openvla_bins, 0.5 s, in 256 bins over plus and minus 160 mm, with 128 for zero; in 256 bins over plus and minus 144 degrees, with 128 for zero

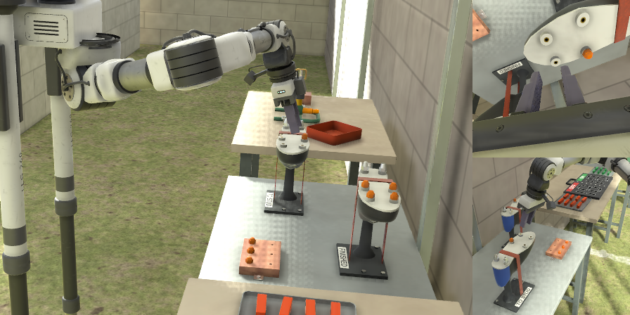R 142 -77 1611, 27 89 37, 21 -42 88, 29. Base. Camera 1390, 5 -94 -32

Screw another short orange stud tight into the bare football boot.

85 181 67 108 91 107 66 128 128 128
